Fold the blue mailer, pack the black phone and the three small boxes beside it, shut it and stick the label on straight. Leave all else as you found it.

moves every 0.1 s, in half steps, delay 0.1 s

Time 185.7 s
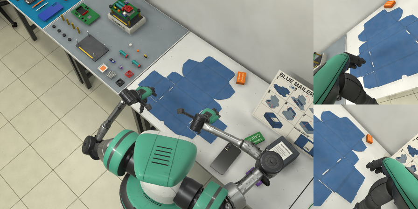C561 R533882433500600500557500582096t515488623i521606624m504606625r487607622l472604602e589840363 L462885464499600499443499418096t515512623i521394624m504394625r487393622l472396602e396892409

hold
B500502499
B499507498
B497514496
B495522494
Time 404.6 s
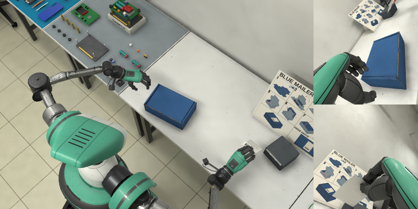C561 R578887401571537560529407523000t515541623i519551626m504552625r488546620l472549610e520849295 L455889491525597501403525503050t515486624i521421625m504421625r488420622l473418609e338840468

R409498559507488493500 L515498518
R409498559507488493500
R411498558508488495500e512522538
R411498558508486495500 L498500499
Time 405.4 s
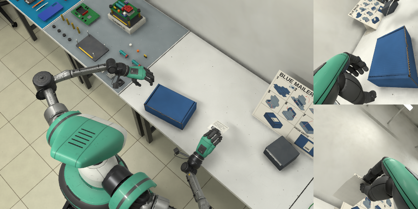C561 R541886424563525574518403518000t515541623i519551626m504552625r488546620l472549610e524859309 L458889495525597506403525505050t515486624i521421625m504421625r488420622l473418609e342842471

R412498559506488494500e501532559
R411498560506488494500e499532563
R411500558506488494500t502516493m500495497e493534564
R411498558507486493500e490534566
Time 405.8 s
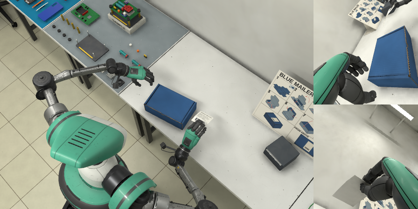C561 R523886436557519580512402515000t515541623i519551626m504552625r488546620l472549610e524867321 L458889495525597506403525505050t515486624i521421625m504421625r488420622l473418609e342842471

R413498557506488494500e485534566
R422502558503492495500e482532567
R434502558501496498500e480530567
R444504557e477526564
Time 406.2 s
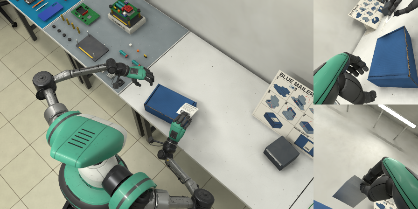C561 R506885448553514584507401512000t514541623i519551625m504552625r488546620l472549610e521873334 L458889495525597506403525505050t515486624i521421625m504421625r488420622l473418609e342842471

R447504556e473526563
R445504558499500502500e469522561
R445504558e467522562
R447504556e463518560
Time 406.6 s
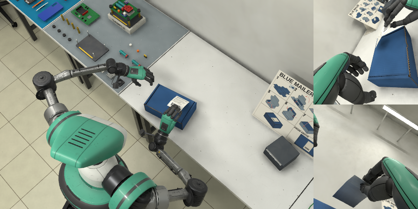C561 R495887459553514584508401512000t514541623i519551625m504552625r488546620l472549610e515879347 L458888495525597506403525505050t515486624i521421625m504421625r488420622l473418609e342842471

R450504551497498501500e465516553
R467502534e476508535
R485502512
R497500501500500500500
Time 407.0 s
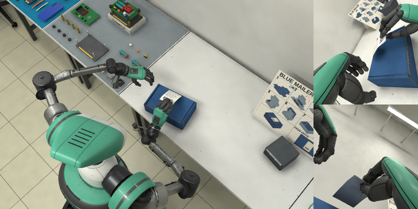C561 R486887468552515584508401513000t514541623i519551625m504552625r488546620l472549610e508882357 L458889495525597506403525505050t515486624i521421625m504421625r488420622l473418609e342842471

hold
hold
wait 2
L499500502
hold
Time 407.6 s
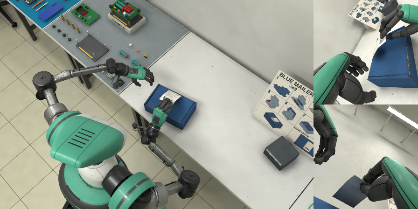C561 R486887468552515584508401513000t514541623i519551625m504552625r488546620l472549610e508882358 L458889495525597506403525505050t515486624i521421625m504421625r488420622l473418609e342842471

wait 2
R500502500500502500500
R500504500
R500504500502504501500
R500504500501504503500
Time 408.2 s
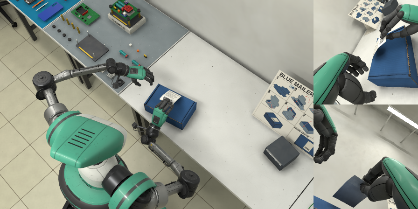C561 R486888468553515583508401513000t514541623i519551625m504552625r488546620l472549610e507882358 L458889495525597506403525505050t515486624i521421625m504421625r488420622l473418609e342842471

R499514502498504503500
R500524500492502505500
R500530500485500509500
R499528497476500516500
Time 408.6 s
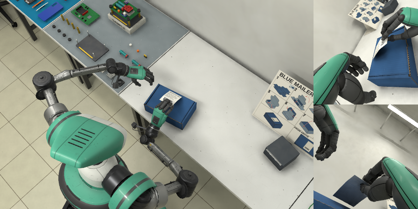C561 R486891468554518582511402514000t514541623i519551625m504552625r488546620l472549610e506884358 L458889495525597506403525505050t515486624i521421625m504421625r488420622l473418609e342842471

R498522496471500520500
R496518495468500522500e512494488
R498514496465500523500
R498510499467500520500
